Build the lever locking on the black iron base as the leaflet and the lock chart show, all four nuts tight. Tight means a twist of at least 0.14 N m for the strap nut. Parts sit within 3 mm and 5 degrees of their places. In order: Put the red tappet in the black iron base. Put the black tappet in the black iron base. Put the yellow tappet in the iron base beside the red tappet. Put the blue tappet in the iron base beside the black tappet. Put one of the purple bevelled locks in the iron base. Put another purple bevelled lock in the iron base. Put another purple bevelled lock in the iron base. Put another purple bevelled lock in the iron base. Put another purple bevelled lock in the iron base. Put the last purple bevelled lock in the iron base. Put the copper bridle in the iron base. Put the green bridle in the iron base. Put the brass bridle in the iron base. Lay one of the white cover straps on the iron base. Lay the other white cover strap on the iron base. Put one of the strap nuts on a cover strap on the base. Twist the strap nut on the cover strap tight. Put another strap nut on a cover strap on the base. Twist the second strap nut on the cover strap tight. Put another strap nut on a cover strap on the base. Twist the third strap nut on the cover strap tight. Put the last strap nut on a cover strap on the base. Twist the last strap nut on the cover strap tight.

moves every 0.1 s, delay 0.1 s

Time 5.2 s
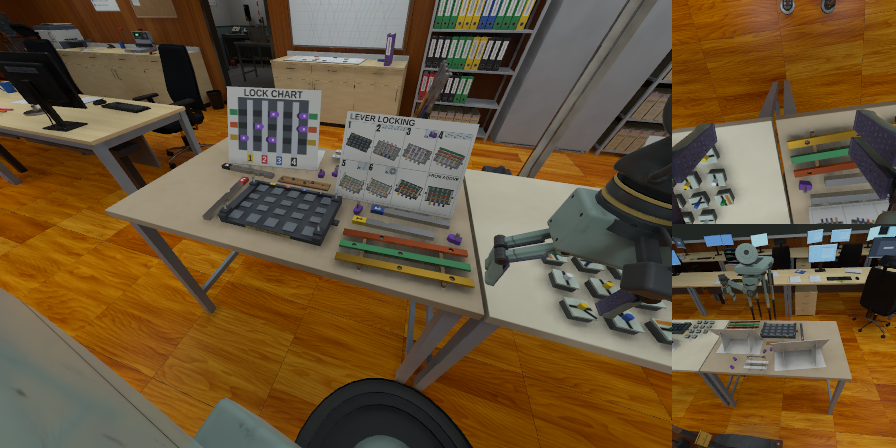C543 R569572296500600500410500544120e582549215

hold
B501502501
B504506502
B509512503
B514518505
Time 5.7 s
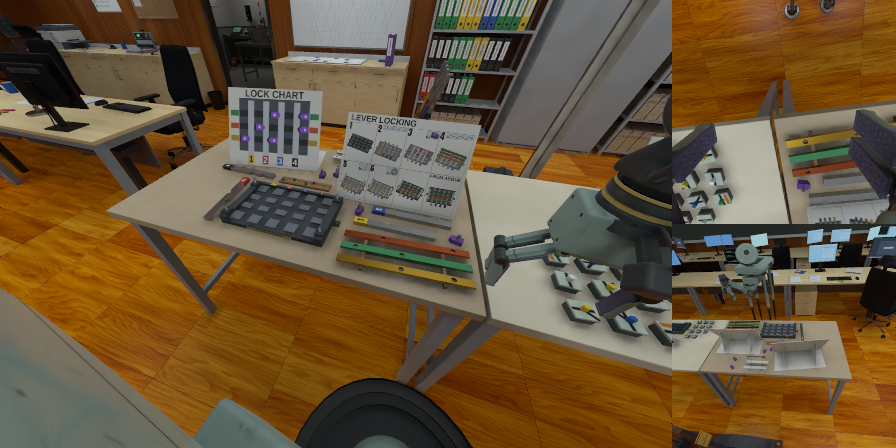C543 R569572296500600500410500544120e582549214

B518524508
B521529509
B524533510
B526536511
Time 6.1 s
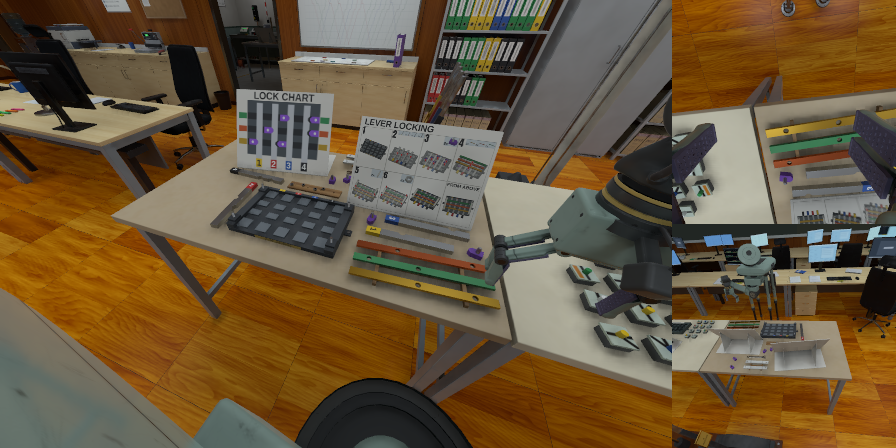C543 R569572296500600500410500544120e583549213

B528539513
B530542513
B532544514
B532543514
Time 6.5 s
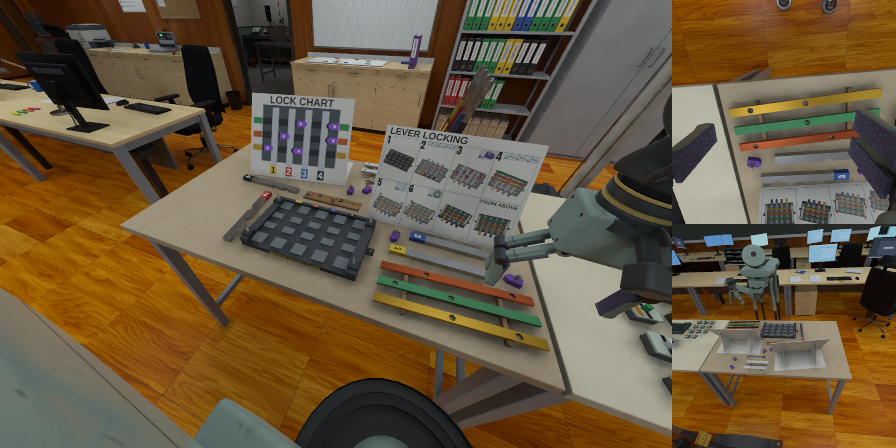C543 R569572296500600500410500544120e583549212

B531543514
B530542513
B528539512
B527536511
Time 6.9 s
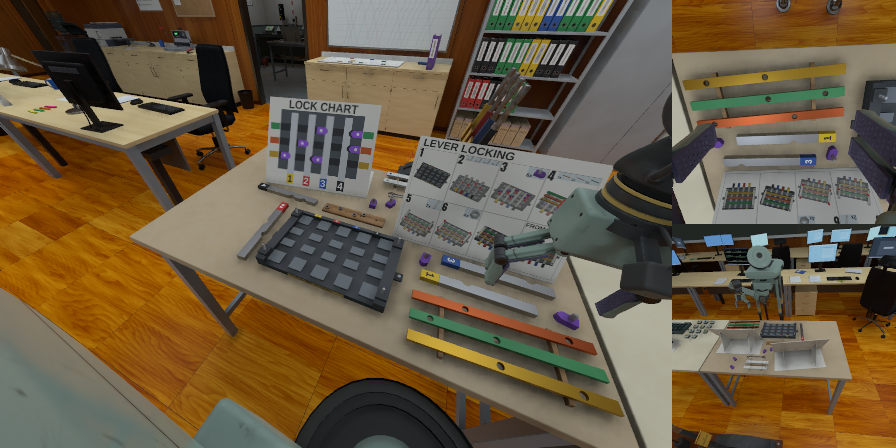C543 R569572296500600500410500544120e583549212

B523532510
B520527509
B516522507
B512517505
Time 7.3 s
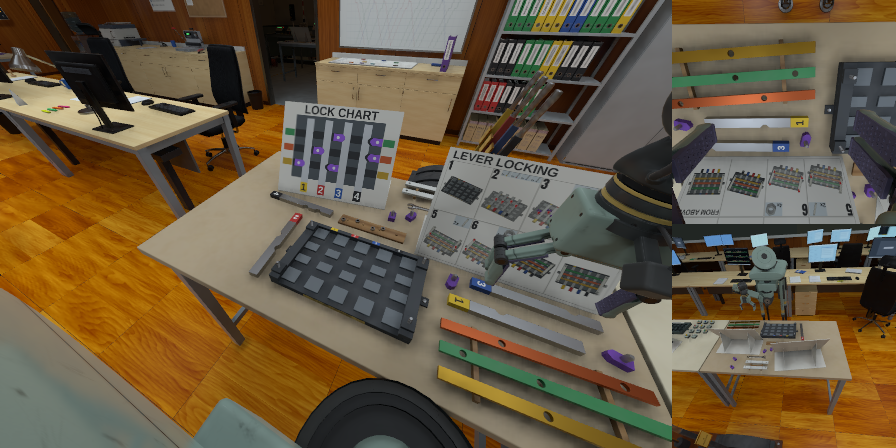C543 R569572296500600500410500544120e583549213

B508511503
hold
hold
hold
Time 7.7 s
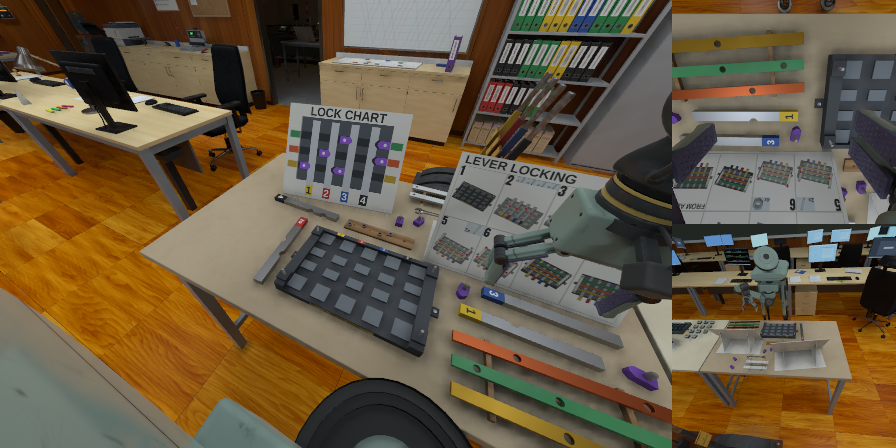C543 R569572296500600500410500544120e582549215

hold
hold
hold
hold
R488503507500500500460e496489502
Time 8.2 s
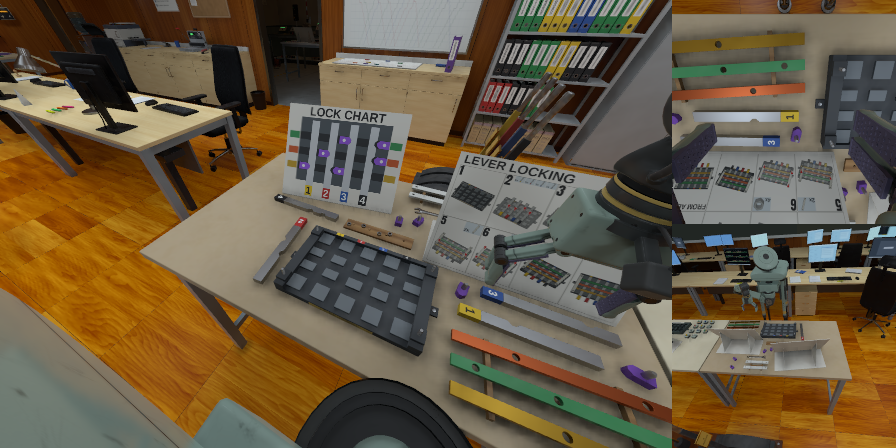C543 R569572296500600500410500544120e582549215

R475506515500500500460e496482509
R460509523500499500460
R450512529500499500460e507487536
R445514532500499500460e513495551
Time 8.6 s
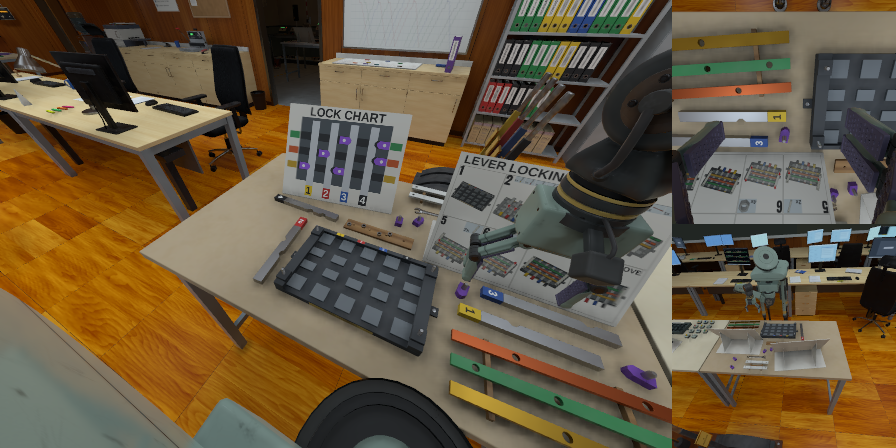C543 R559574301500600500410500544105e581544219

R442514533500499501460e511494558
R442513533501499501460e506492561
R443513533501499501464e503497568
R442514534e501504576
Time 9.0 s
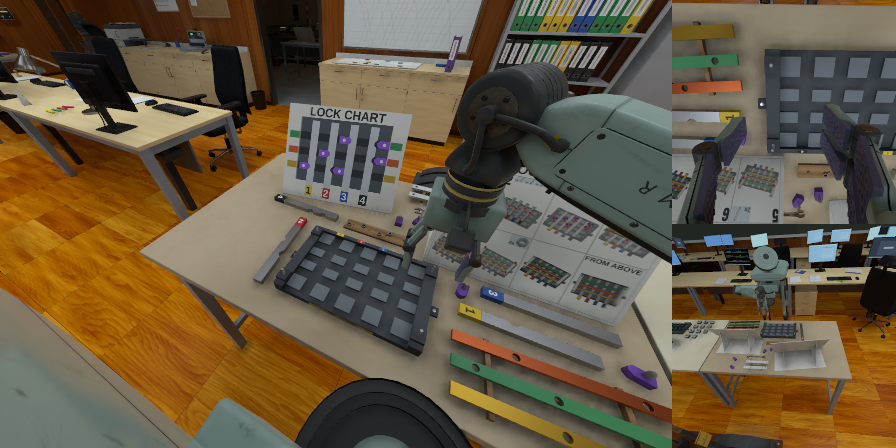C543 R536580315501600499410501543069e585539242

R443514533501499501500e494507578
R442513533e486506577
R442513533501499501500e479511577
R442514534e471508572
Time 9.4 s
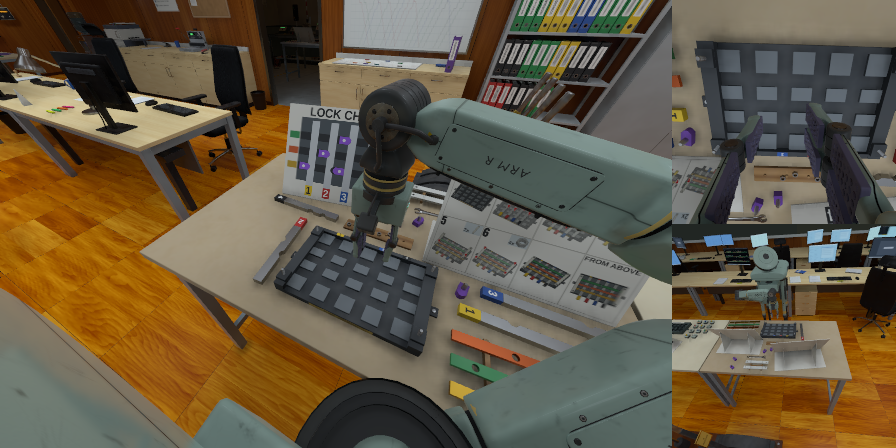C543 R512586328501600499409501542042e582541274

R443514534501499501500e466513569
R443513534501498500500e461511563
R442514534
R443514533
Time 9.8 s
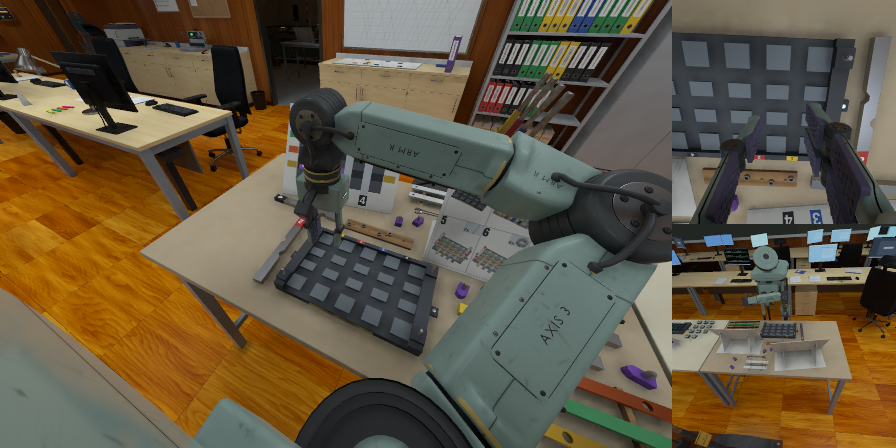C543 R488591342501600499408501540042e568545303

R443514533501499501500
R446518531
R452523528
R467527519
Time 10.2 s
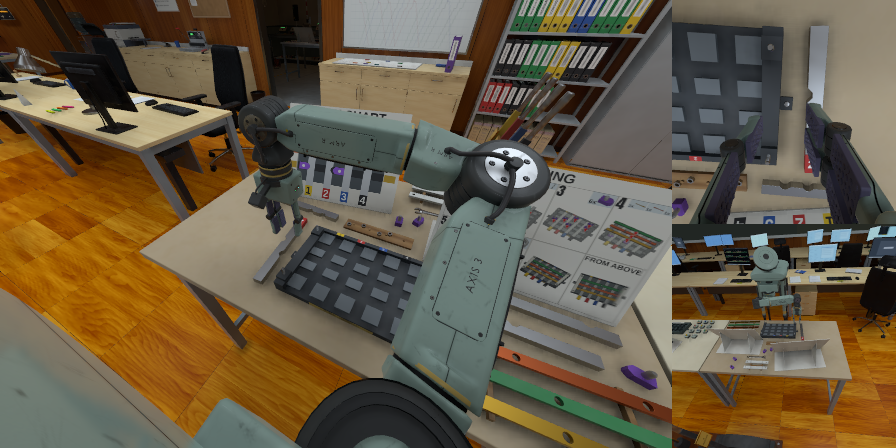C543 R465598356501600499408501539042e547545321

R485526510
R496517504
hold
hold
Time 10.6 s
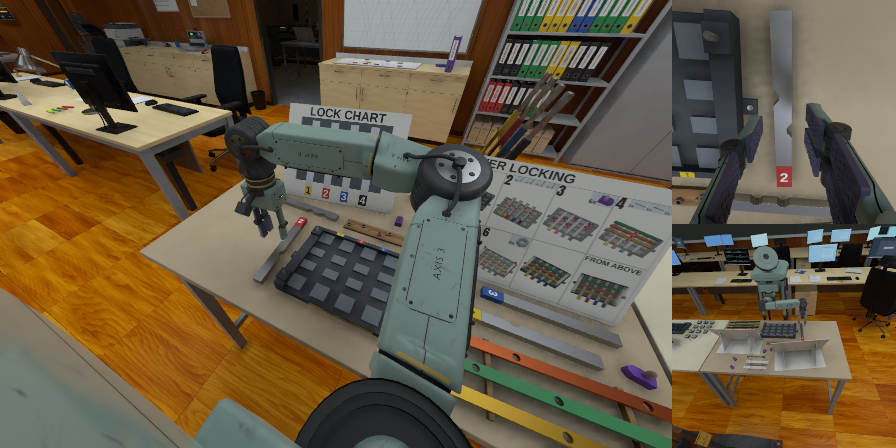C543 R456607361500600499408501539042e539550327

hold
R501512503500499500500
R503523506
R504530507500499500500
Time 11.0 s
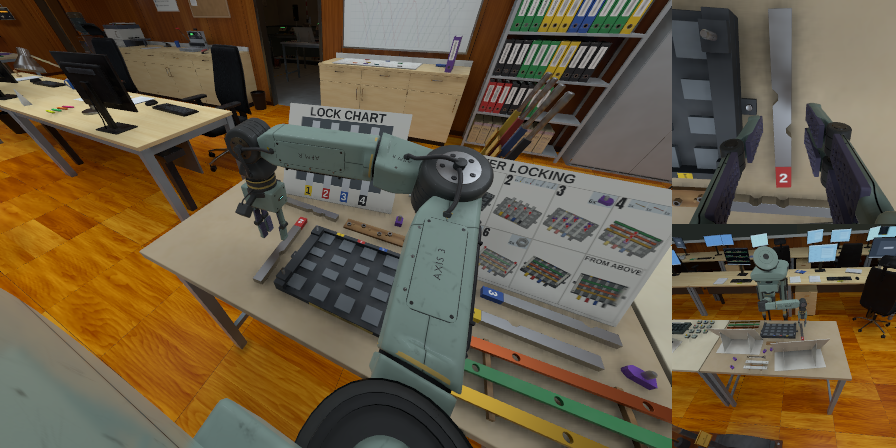C543 R456609362500600500408500538042e540551328

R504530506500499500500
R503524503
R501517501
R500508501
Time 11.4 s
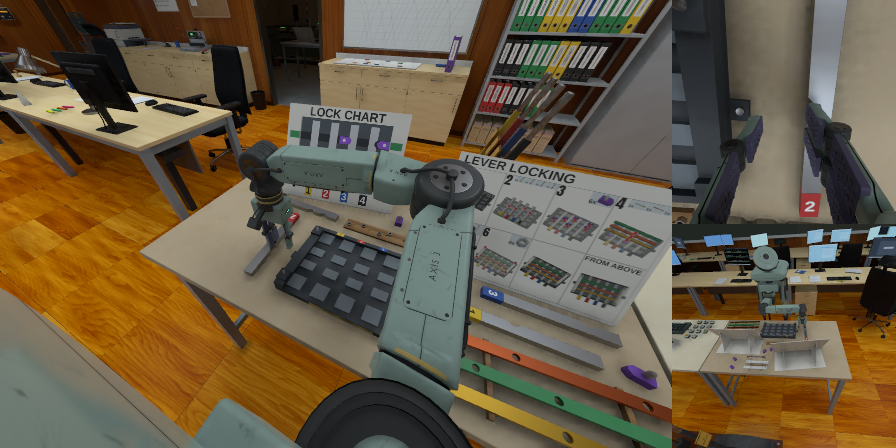C543 R457621364500600499407501537042e541557329

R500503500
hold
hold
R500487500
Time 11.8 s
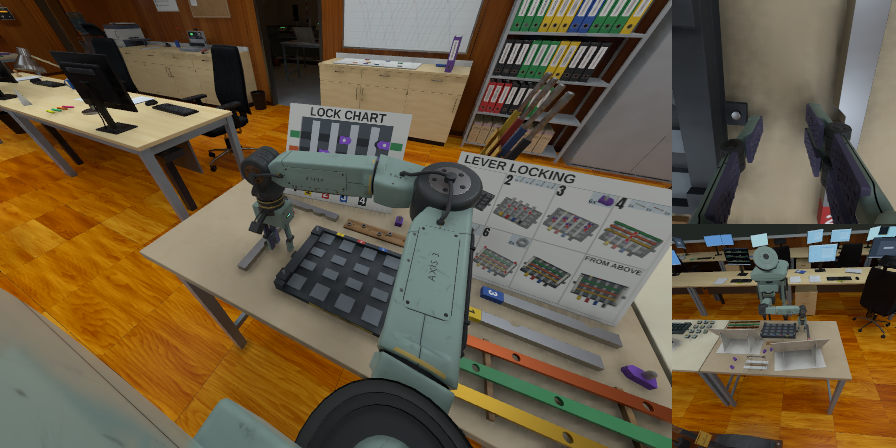C543 R457623364500600500407500537042e541558329

R499474501
R492461506
R483459512
R472479521500501500500
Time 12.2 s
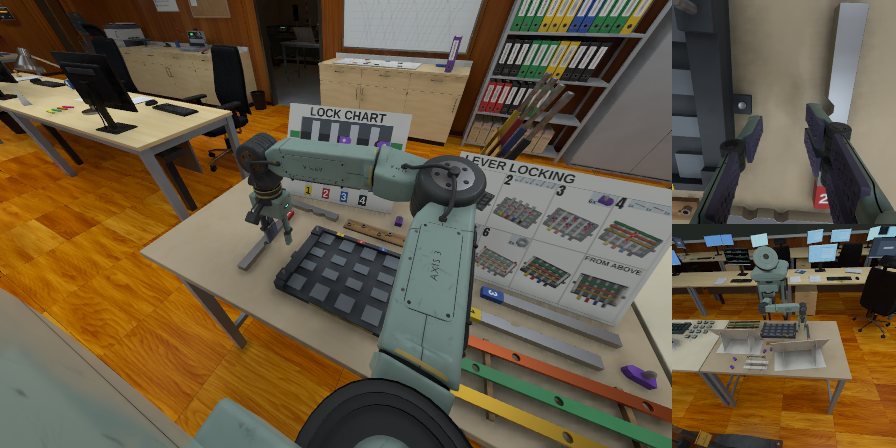C543 R456614365500600500407500537042e539554329

R467505526
R477522519
R490524508
R499516501
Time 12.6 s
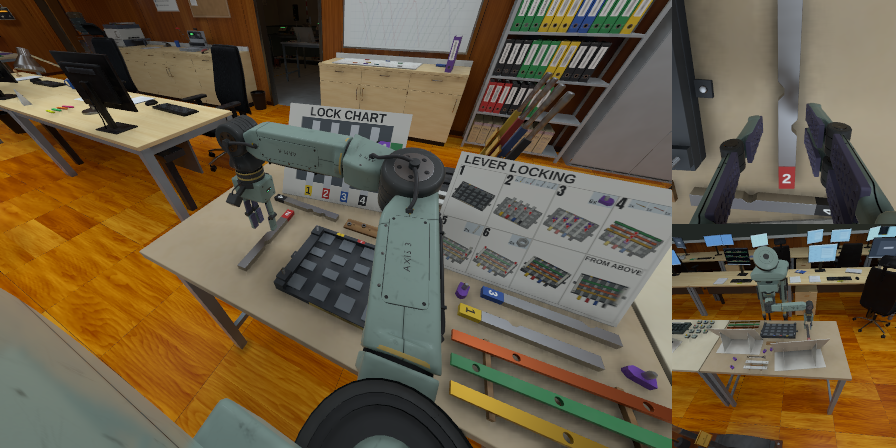C543 R445612373500600499407501538042e526554333

hold
R500501500
hold
R500502500
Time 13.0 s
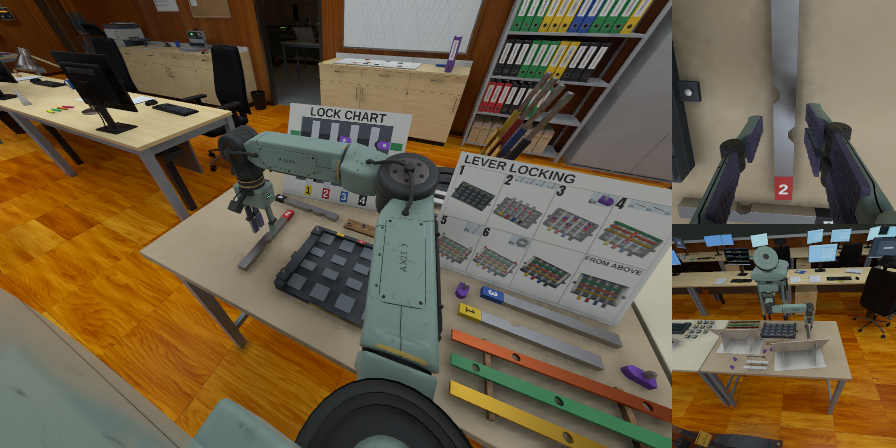C543 R445616374500600500408500538042e526556334

R500509501
R500516501
R500518501
R500514500
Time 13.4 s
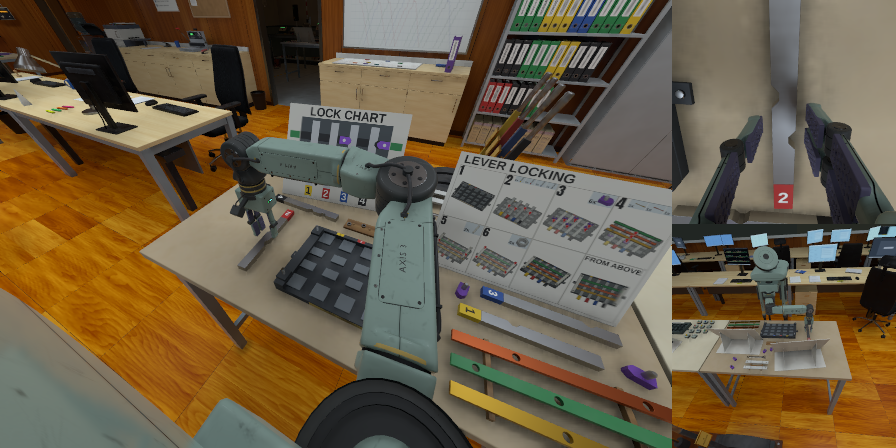C543 R445620374500600500408500538042e526558335

R500508499
hold
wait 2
R500500500500500500473
hold
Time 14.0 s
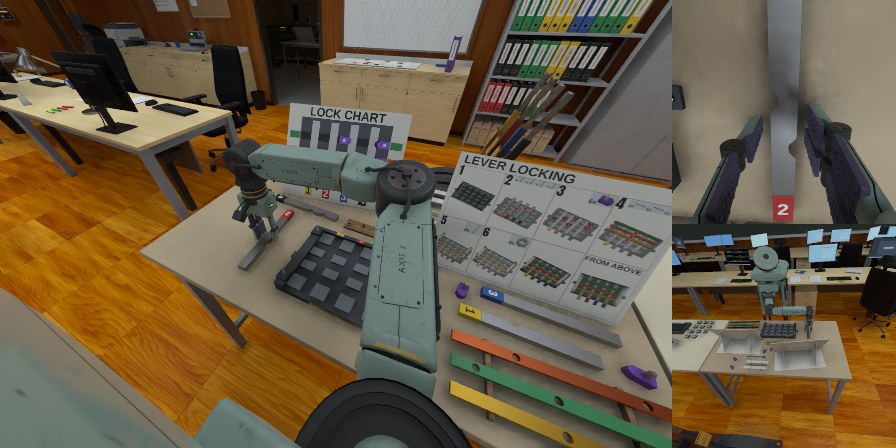C543 R445623374500600500408500538042e526560335

hold
hold
hold
hold
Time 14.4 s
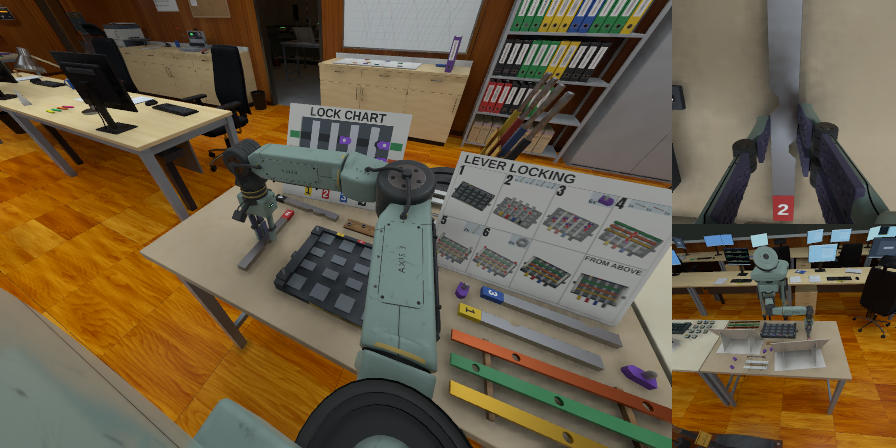C543 R445623374500600500408500538026e526560335

hold
hold
hold
hold
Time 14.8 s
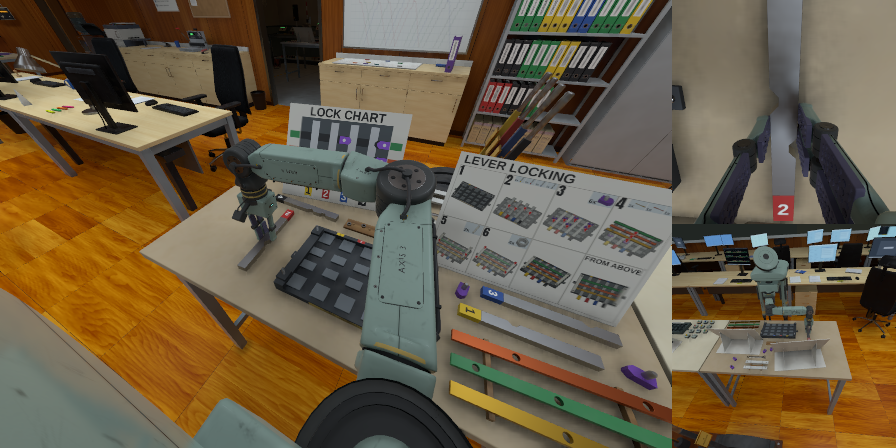C543 R445623374500600500408500538026e526560335

hold
hold
R500490500
R500479500500501500500
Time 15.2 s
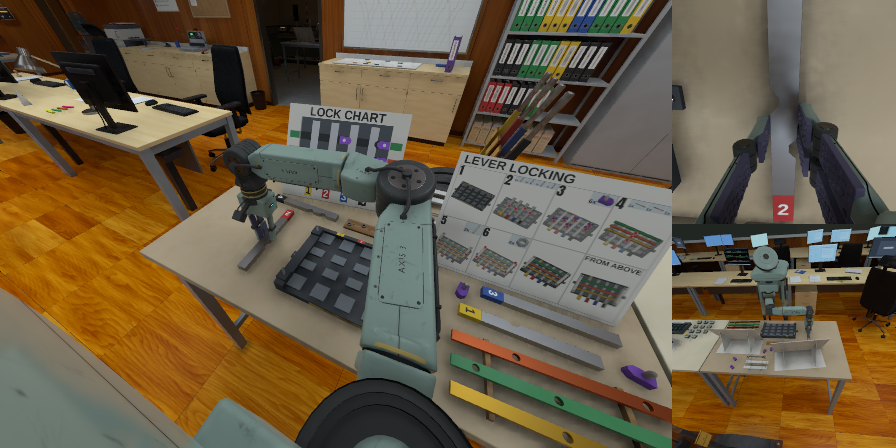C543 R445623374500600500408500538025e526560335

R500462500501506500500
R502450498501513500500
R508455494500524500500
R515467490500534500500e514482490
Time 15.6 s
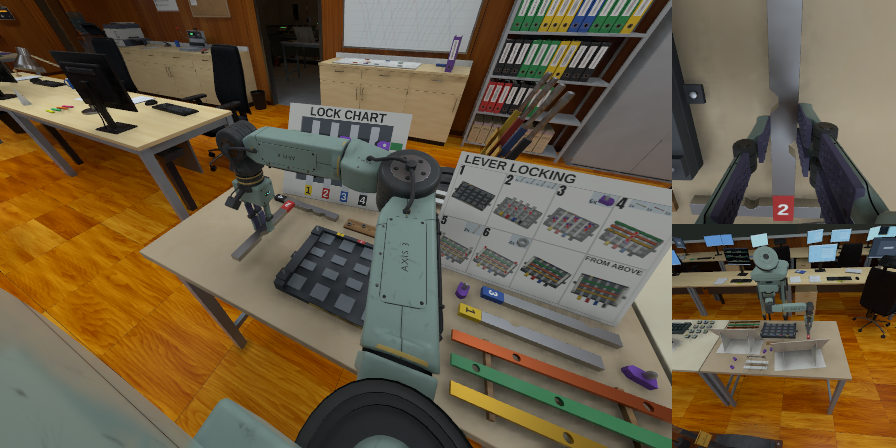C543 R445610373500600500412500547025e526553333

R520481486500538500500e521492491
R521489484500539500500
R521495484500538500500e524501491
R521497485500539500500e524503491
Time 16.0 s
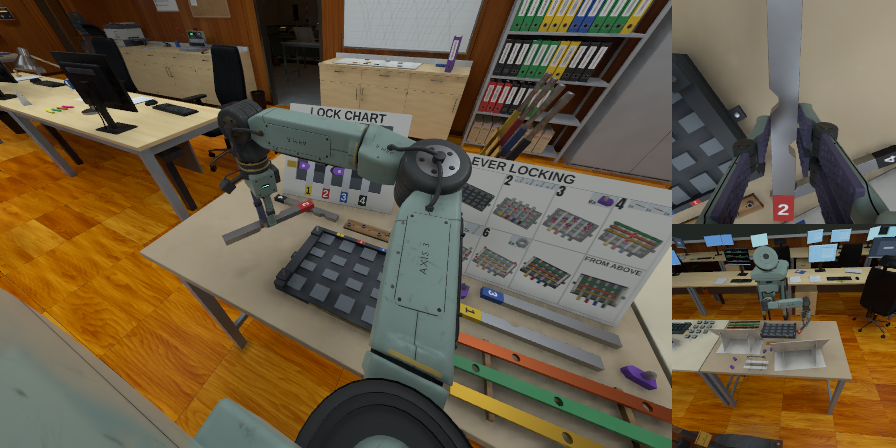C543 R452602368500600500448500585025e534548329

R521498485499539500500
R521497485499540500500e521498489
R520497485500540500500e521503490
R519497486500539500500
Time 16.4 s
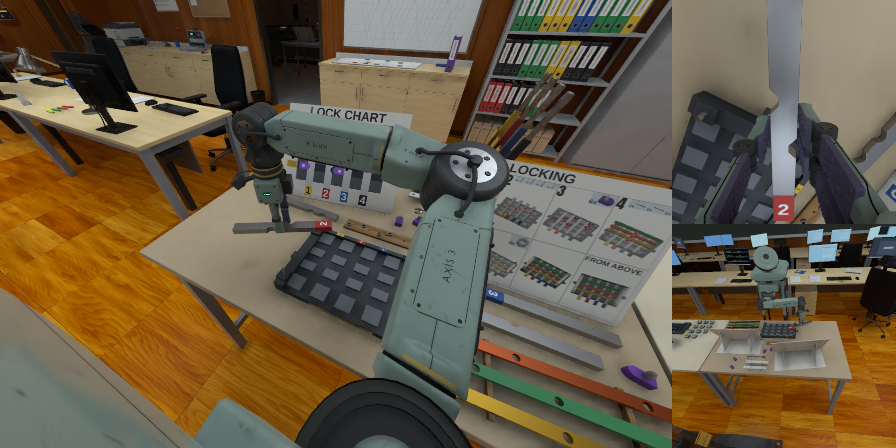C543 R460601363500600500496500600025e543548324

R519498486499539500500e519497487
R518497486500539500500e520503489
R519498486500539500500
R520498486499539500500e518495485
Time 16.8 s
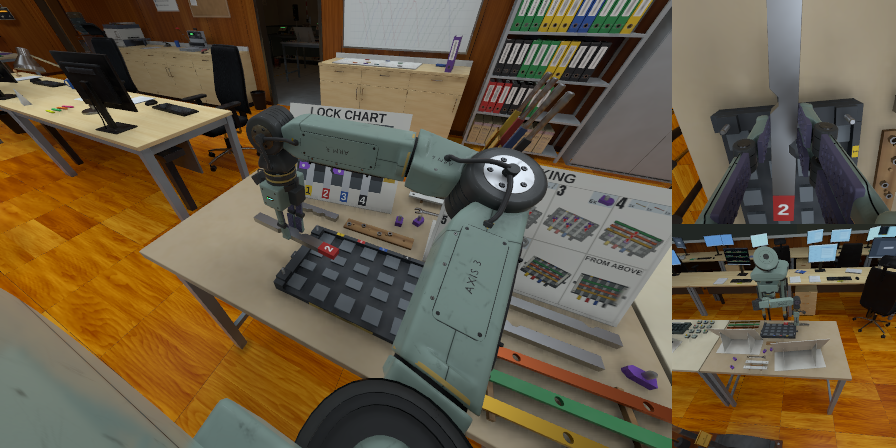C543 R469601356500600501558500581025e552548319

R520497485499539500500e519502486
R519497485500538500500e519502485
R521498485500539500500e518495481
R522497484499539500500e520501482
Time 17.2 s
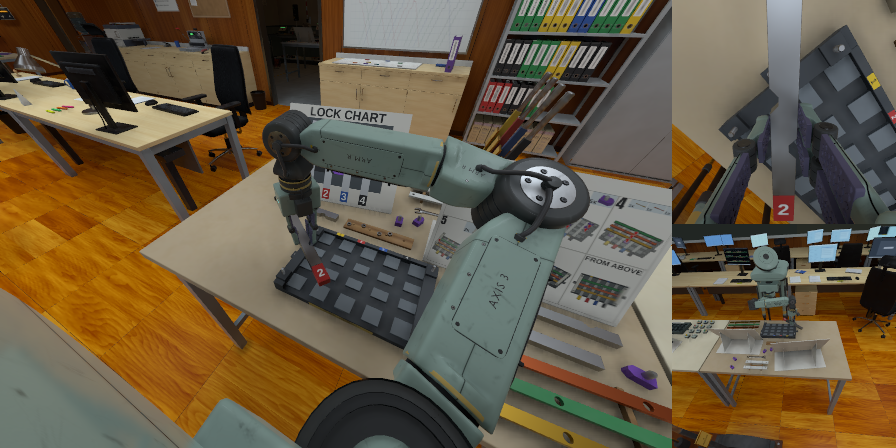C543 R478601350500600501593500536025e560548313

R524497482499539500500e521502480
R525498481500538500500e521496474
R530498478500534500500e524492465
R533499475499526500500e525494461
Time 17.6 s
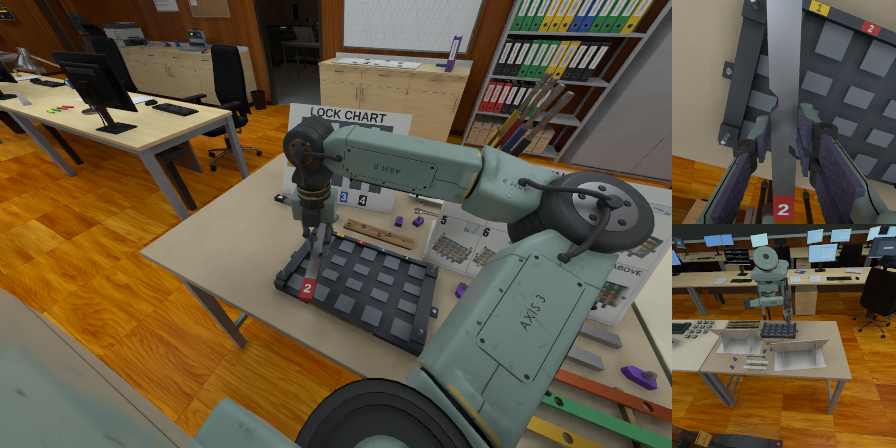C543 R488601342500600501598500479025e569548303

R530502479499514500500
R522505484
R511504492
hold
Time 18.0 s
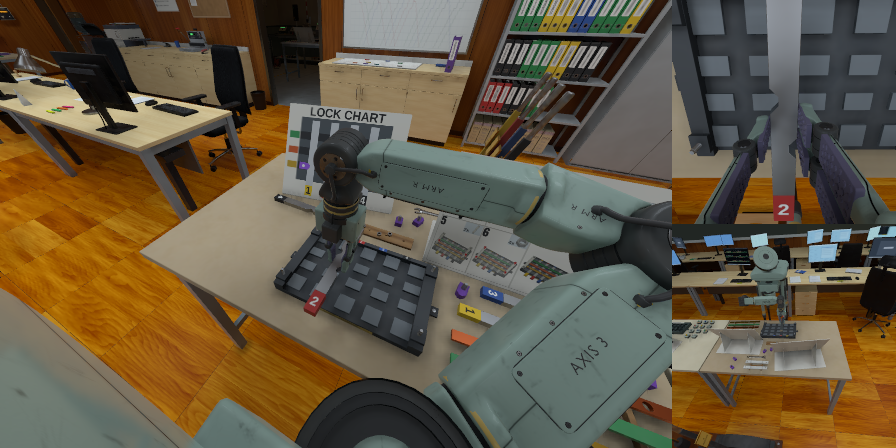C543 R500603334499600500589501455025e579547289

hold
hold
R500493501
R500492503
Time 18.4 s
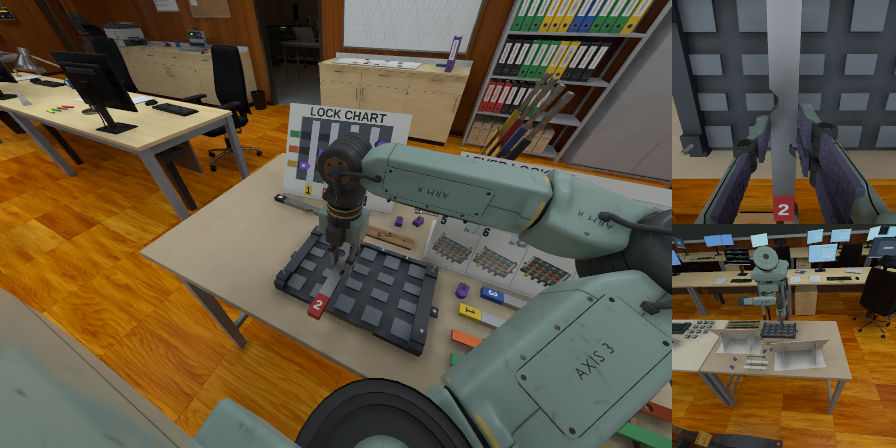C543 R500604333500600500590500456025e579548289

R500507503
R500526502
R500530500
R500521500
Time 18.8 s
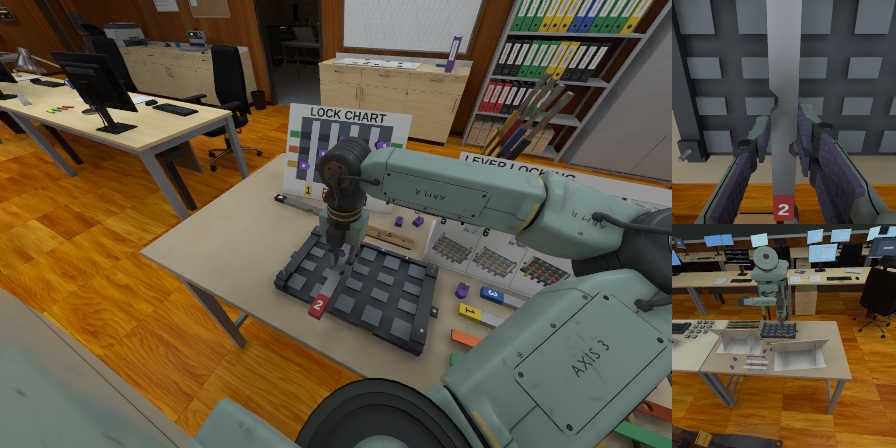C543 R501608334500600500590500456025e579549290

R500509499
hold
hold
hold
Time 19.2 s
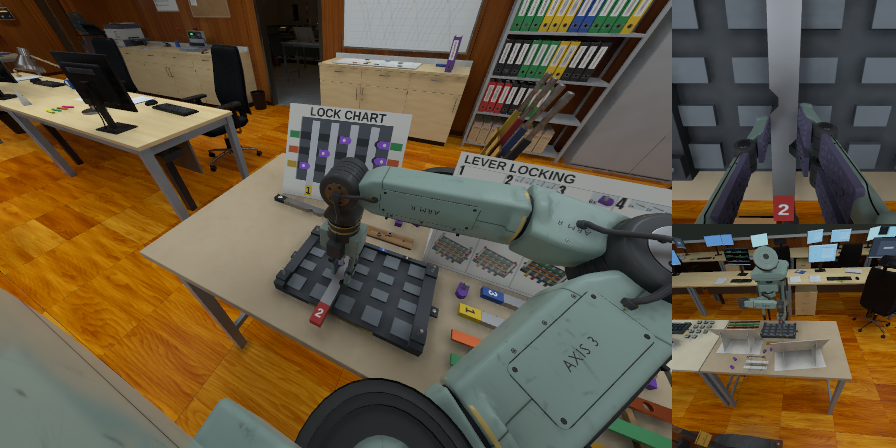C543 R500615334500600500590500456025e580552290

hold
R500498500
R501500499502500503500
R501502499504500507500
R502502499504500508500
R501501499503500507500
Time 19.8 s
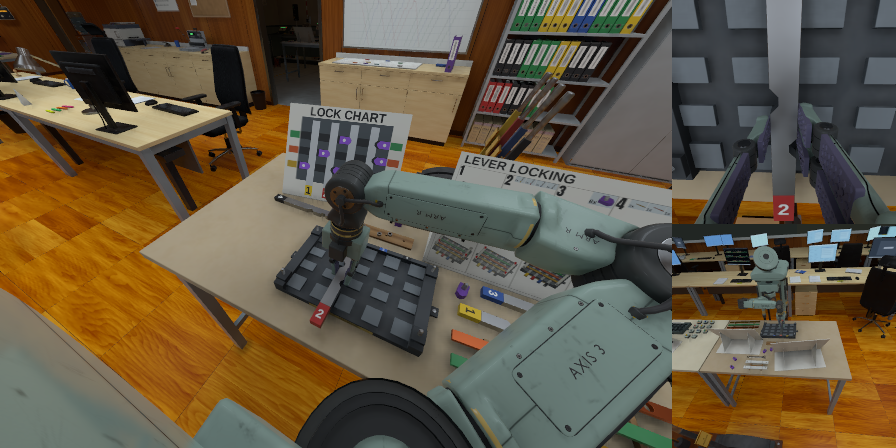C543 R501616334495600503590506456025e582554287

R500501499502500504500
R500501499
R501501499
R502499499
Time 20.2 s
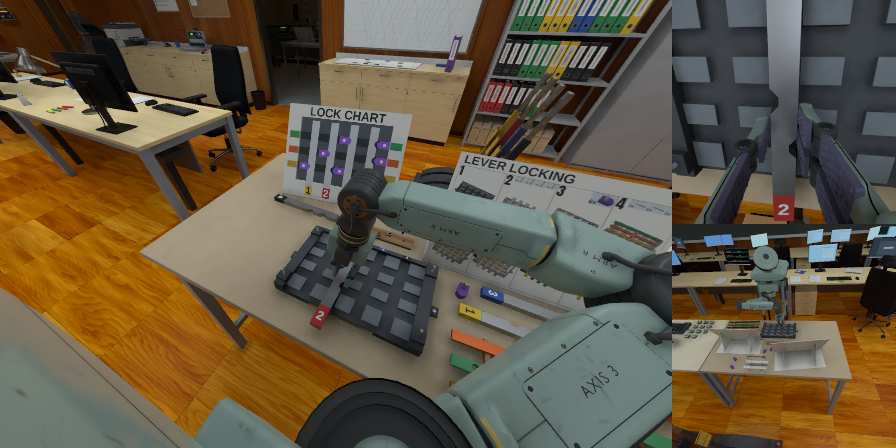C543 R501617334489599506589513456025e585559283

R501498500498500496500
R499498501496500491500
R498500501496500491500
R498501500497500494500
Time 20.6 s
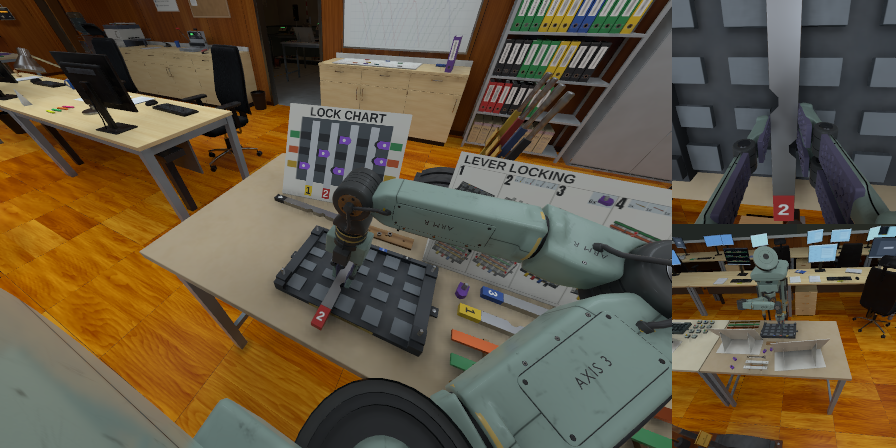C543 R501618334495600503590506456025e583555287

R499501500
R499501500
hold
hold
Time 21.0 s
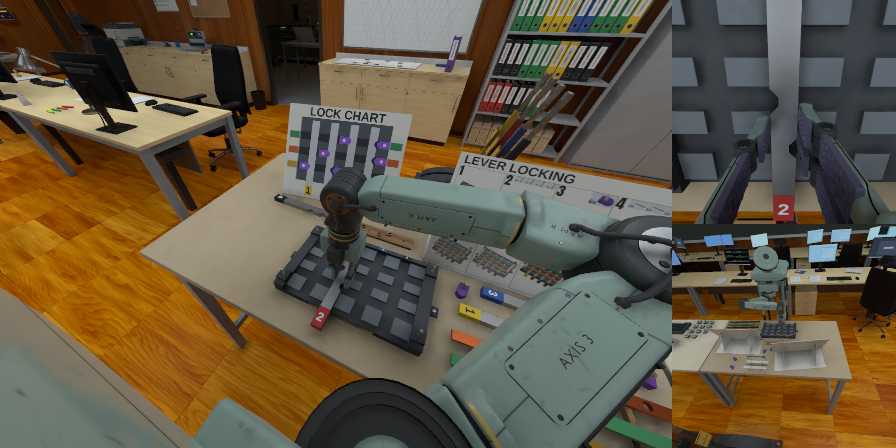C543 R501619334500600500590500456025e580553291

R500501500500500500510
hold
hold
hold
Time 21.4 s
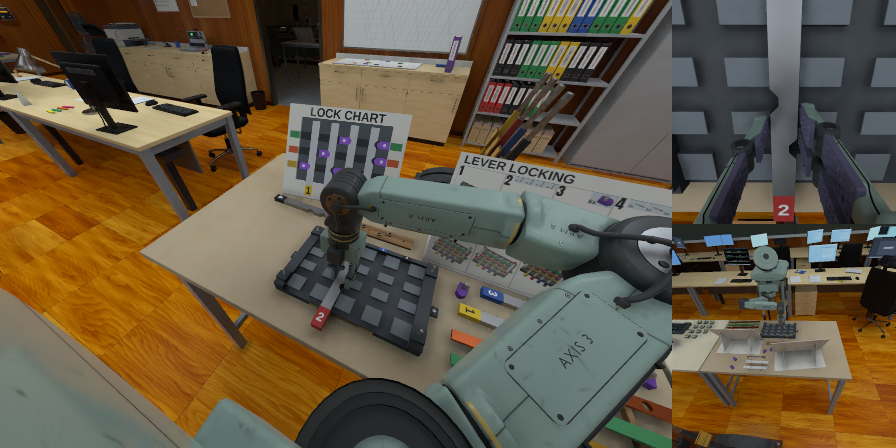C543 R501619334500600500590500456033e580553291

R500500499
hold
R500495500e500503501
R500485500e499497499
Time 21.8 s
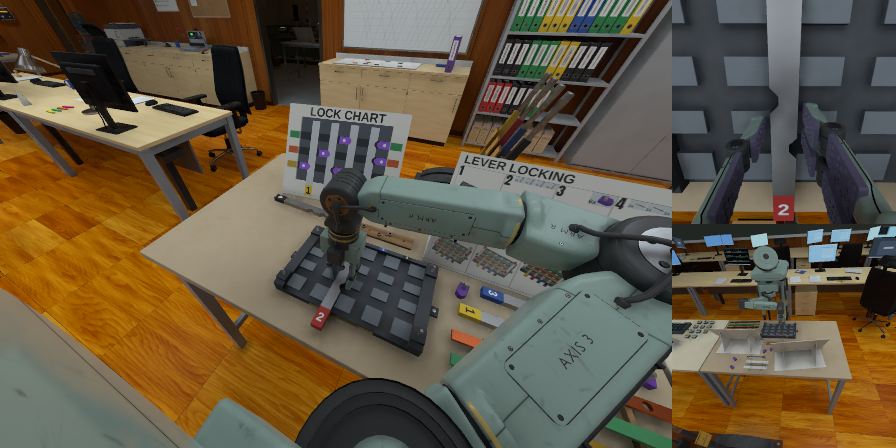C543 R501619334500600500590500456036e580553291

R499472503500497500506e497491499
R496459511500489500500
R490458525500481500500
R483472543500474500500
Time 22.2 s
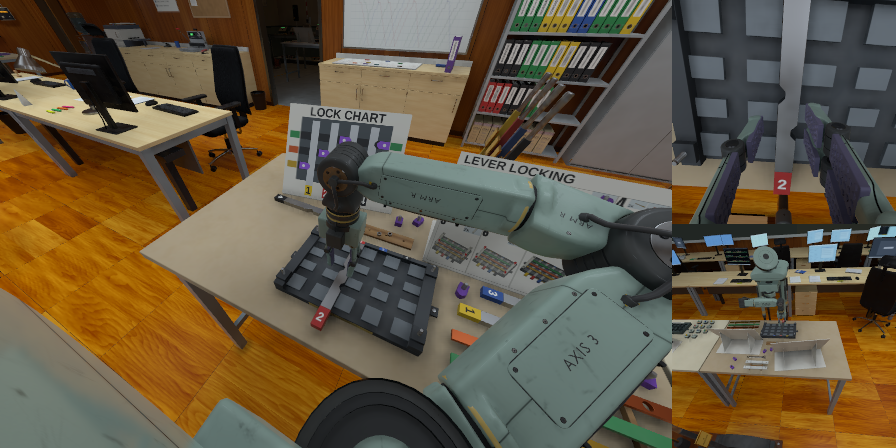C543 R499606337500600501594501466042e579550292

R478490555499471499500
R476499561500468499500
R474500563500466500500
R475501562501465500500
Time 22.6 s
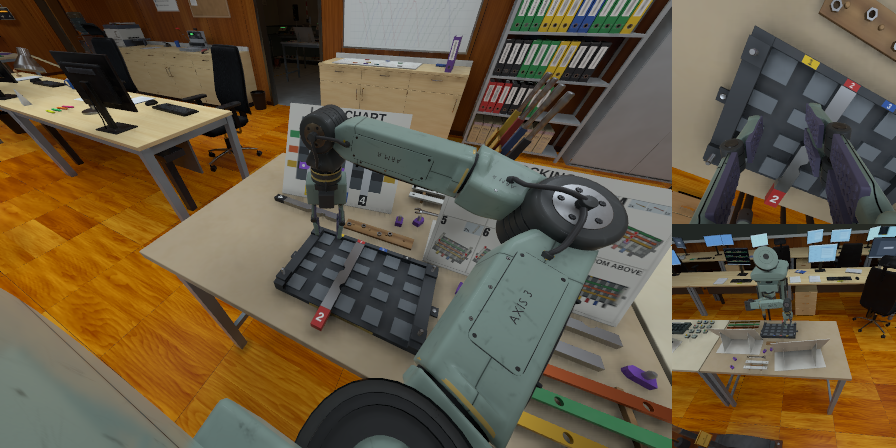C543 R491601360500600499600500508042e567551308

R476501561501465500500
R475502562501464500500
R476502561502466500500
R475502563502467500500
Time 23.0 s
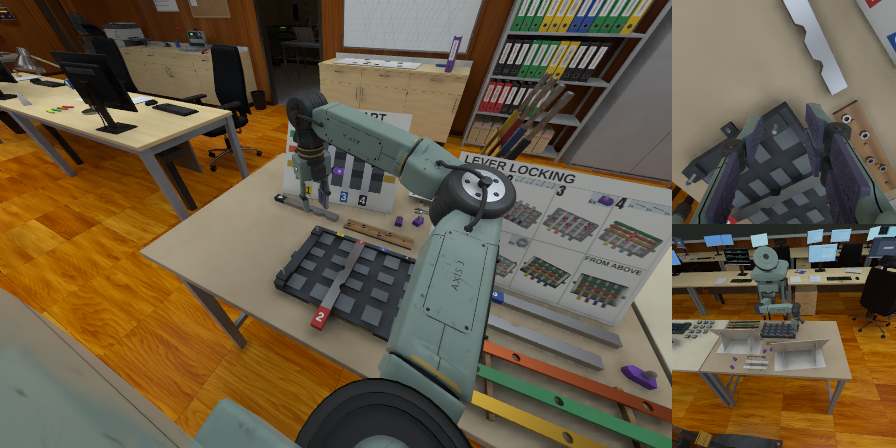C543 R480601385500600498583501555042e549556325

R477508559502469500500
R481524548502473500500
R487535535502479499500
R493536518502488499500
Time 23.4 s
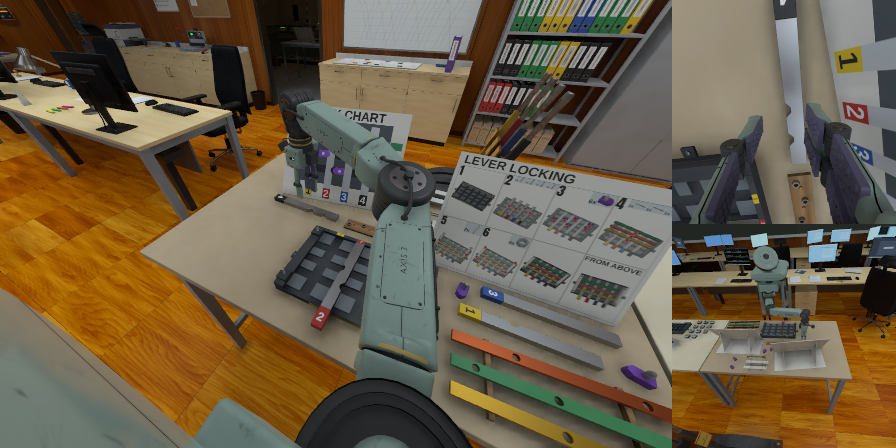C543 R472606408499600499554501584042e526561335

R497526506502495500500
R501514501
R501505501501499500500
hold
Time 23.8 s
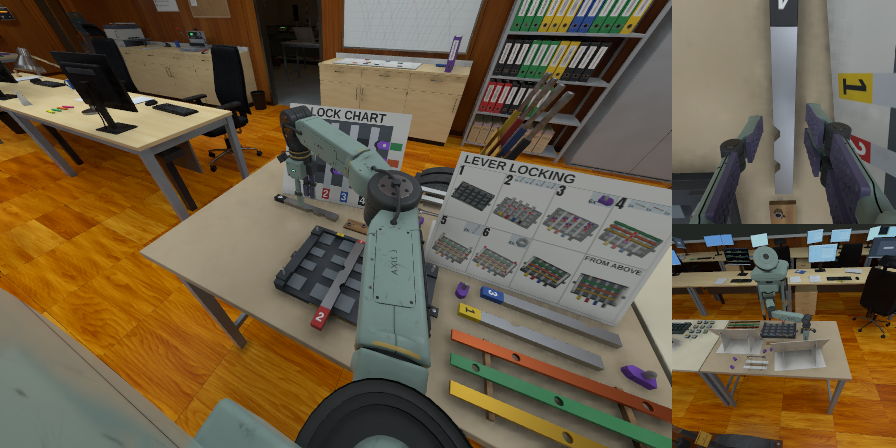C543 R470615410500600500547500588042e522566337

hold
R499508500
R499516499
R499519499
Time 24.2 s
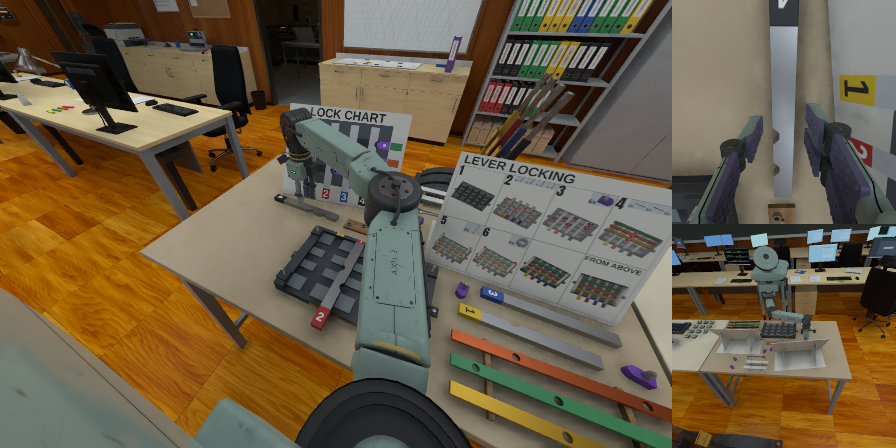C543 R470618410500600500547500588042e522567337

R500515500
R500508500
hold
hold
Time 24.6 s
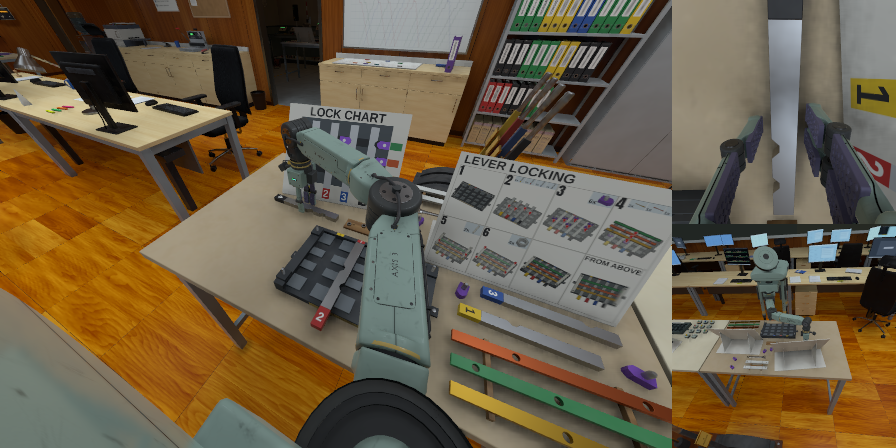C543 R470623410500600500547500588042e523570337

hold
R500500500500500500473
hold
hold
hold
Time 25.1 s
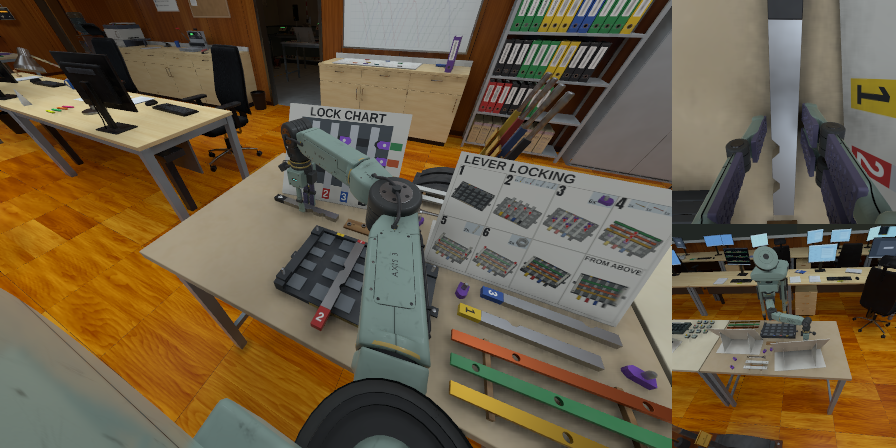C543 R470623410500600500547500588034e523570337

hold
hold
hold
hold
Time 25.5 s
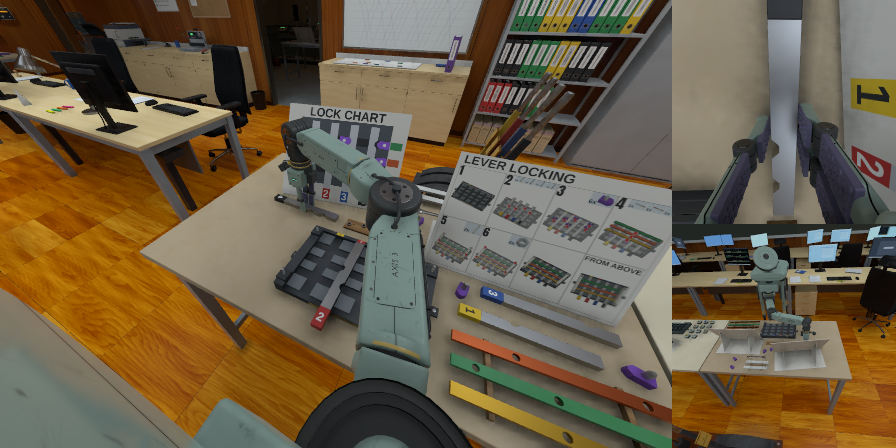C543 R470623410500600500547500588026e523570337

hold
hold
hold
hold
